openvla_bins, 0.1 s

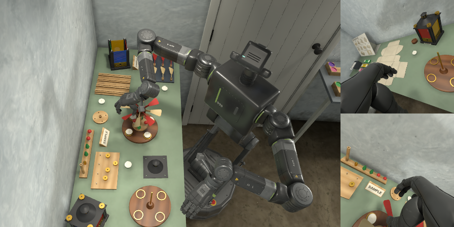R -223 -6 1550, -12 58 81, -98 -18 -2, 54, tips 15 12 124, 23 82 125, 6 81 125, -10 40 66, -22 39 60. L 96 366 1272, -10 57 81, 74 -51 45, 96, tips 15 12 123, 21 -106 124, 4 -106 125, -13 -107 122, -28 -104 102. Base. Camera 1521, 10 -57 -81

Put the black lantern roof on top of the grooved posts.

141 140 120 129 127 126 143 128 128 128 128 128 128 128 128 128 128 128 128 128 128 128 128 128 128 128 128 128 255 128 128 128 128 128 128 128 128 128 128 128 128 128 128 128 128 128 128
